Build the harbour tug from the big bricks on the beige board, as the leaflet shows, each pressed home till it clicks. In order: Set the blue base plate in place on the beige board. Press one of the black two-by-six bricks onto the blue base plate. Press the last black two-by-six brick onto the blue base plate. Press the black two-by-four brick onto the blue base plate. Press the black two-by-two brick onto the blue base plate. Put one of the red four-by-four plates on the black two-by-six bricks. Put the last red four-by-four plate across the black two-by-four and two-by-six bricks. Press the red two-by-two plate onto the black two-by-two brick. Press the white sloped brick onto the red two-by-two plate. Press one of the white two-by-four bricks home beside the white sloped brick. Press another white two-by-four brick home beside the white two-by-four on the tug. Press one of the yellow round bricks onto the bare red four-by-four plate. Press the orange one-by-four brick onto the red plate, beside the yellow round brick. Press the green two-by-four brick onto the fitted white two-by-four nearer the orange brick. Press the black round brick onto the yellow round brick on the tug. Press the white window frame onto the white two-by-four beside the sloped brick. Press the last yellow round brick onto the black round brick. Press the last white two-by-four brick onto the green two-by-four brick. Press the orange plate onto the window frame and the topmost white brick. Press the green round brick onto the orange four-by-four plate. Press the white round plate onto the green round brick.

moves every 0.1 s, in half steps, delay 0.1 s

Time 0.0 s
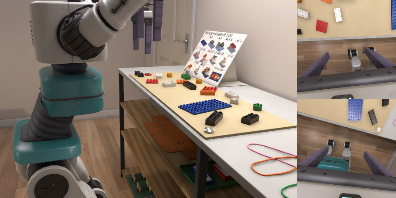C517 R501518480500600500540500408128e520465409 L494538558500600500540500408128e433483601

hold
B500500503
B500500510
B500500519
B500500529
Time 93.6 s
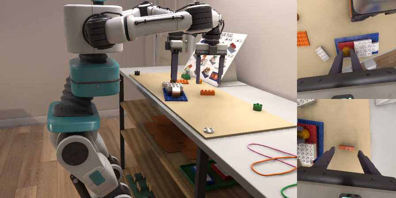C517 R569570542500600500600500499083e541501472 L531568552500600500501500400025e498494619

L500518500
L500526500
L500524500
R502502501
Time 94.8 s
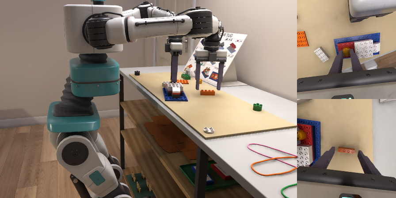C517 R569577542500600500600500499083e541504472 L531570552500600500501500400025e498494619

R500520500500500500468 L500500500500500500513
R500510500
hold
R500500500
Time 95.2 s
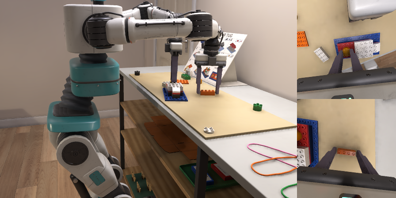C517 R569581542500600500600500499073e541507473 L531570552500600500501500400025e498494619

hold
hold
L501496503
L505478513500498500500
L511460531500496500538
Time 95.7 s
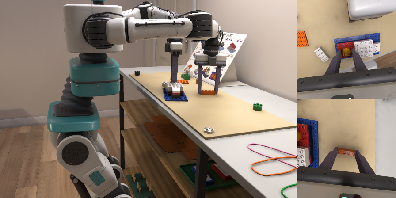C517 R569581542500600500600500499062e541507473 L531570552500600500501500400038e498494619

L523462567500494500500
L534476602500492500500
L539490620500490500500e460500561
R499496502e499492502 L539500620500488500500
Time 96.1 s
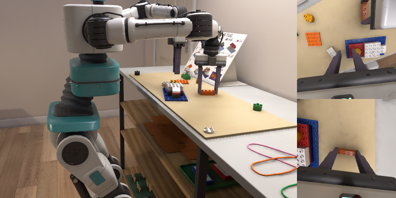C517 R569581542500600500600500499062e541507472 L536562566500600500506500400038e492492628

R491472505e498478504 L540504618500488500500
R476446509 L541512621502488501500
R441434525 L540516622502490501500
R408436541 L539516620503490499500
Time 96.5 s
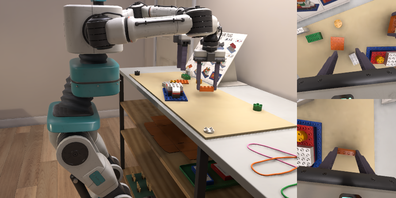C517 R567577543500600500600500499062e541503472 L544563590500600499513499401065e485494639

R389450550 L537520615501490498500
R386466551499498502500e492470538 L535522605501490498500e493514510
R397488546e492478542 L528522580503492499500
R413504538 L521518553503494499500
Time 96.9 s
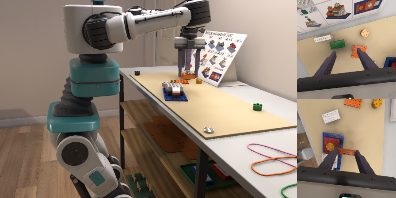C517 R544564553501600500600499500062e539495478 L553568618499600499522499402076e482499643

R447512522 L511510525
R478514510 L504504506
R494510504 L501500498
hold
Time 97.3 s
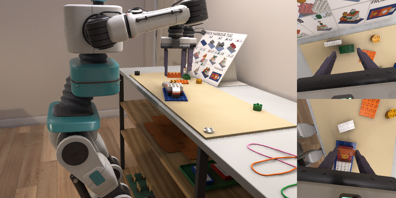C517 R531566559500600500600500500062e539495484 L555570626500600500525500403076e482500643

hold
hold
R499514497
R499528497
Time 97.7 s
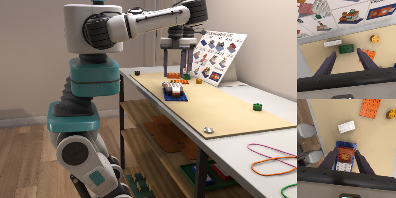C517 R531567559500600500600500500062e539495484 L555570625500600500525500403076e482500643

R499526497 L500500500
R500518496
R499514497
R500514500
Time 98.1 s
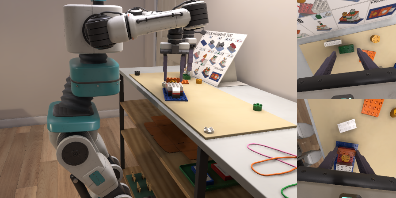C517 R531572558500600500600500500062e539498484 L555570625500600500525500403076e482500643

R502516501
R502524501
R500526500
hold
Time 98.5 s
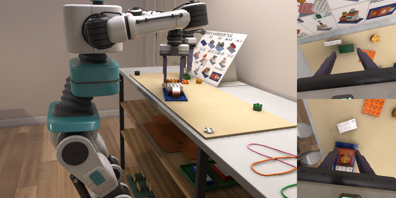C517 R531574558501600500600499500063e539499484 L555570625500600500525500403076e482500643

hold
R501508498 L502522501
R501502498 L502542501
R500500500 L502540501
R500500500500500500513 L500524500500500500470
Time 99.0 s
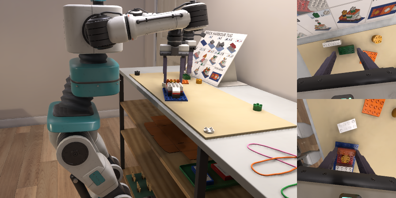C517 R531574558500600500600500500062e539499484 L555575625500600500525500403076e483502643

L500510500
L500504500
hold
hold
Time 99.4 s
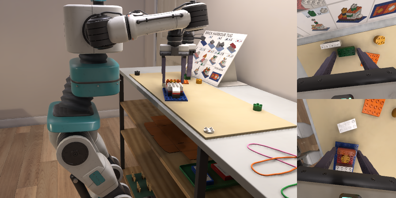C517 R531574558500600500600500500075e539499484 L555578625500600500525500403076e483504643

hold
R501496498 L500496500
R503474499 L499472497500502500500
R511452496500504500470e496472489 L497446486500508500500
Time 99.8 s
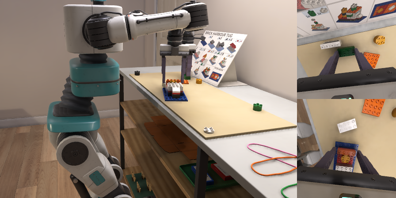C517 R531573558500600500600500500075e539499484 L555578625500600500525500403057e483504643

R545450478500514500500e498474475 L486440448500532500500
R582462457500526500500e501484457 L474450410500556500500
R601478448500532500500e503496453 L469464391500566500500
R609490445500534500500e502502460 L467474385499568502500
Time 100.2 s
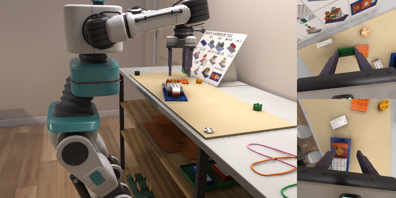C517 R538564555500600500600500493075e539494478 L553568618500600500508500400057e482498642

R609500445500536500500e502506466 L466482387499568502500
R608504447500536500500 L466488387499568502500e525486467
R603508449499534497500 L466490387499570502500e528488462
R593512451499530497500 L468492388497570501500e533494455
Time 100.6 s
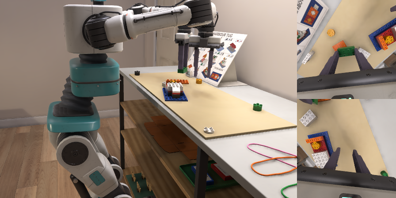C517 R564563541499600500593501463045e540496470 L545562589500600501451501413057e487495637

R571514463499522497500 L468494388497568501500e535498450
R547514477499514497500 L469496386498568499500e536496444
R524510491501508498500 L466500387500568500500e534496438
L467500390500566500500
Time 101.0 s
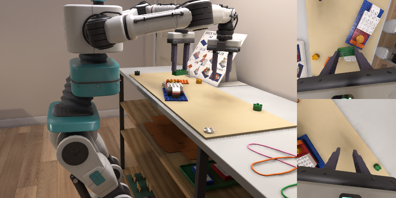C517 R580565533500600500585500448045e540498470 L538560564500600500413500450057e494493625

R500500500 L472502405498558499500
L478504425497546501500
L488506453497528501500
L493506475500514500500
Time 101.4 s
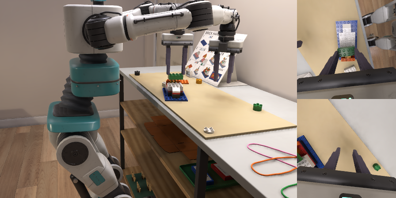C517 R581566533500600500584500446045e540498470 L532561543500600500400500493057e501494612

L498504490500506500500
hold
hold
hold
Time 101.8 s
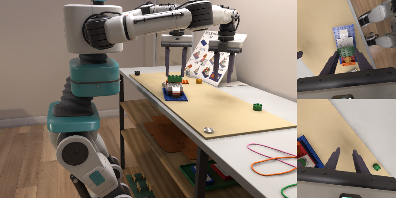C517 R581566533500600500584500446045e540498470 L531562540500600500400500500057e502495609

L500506500
L500514500
L500514500
L500514500
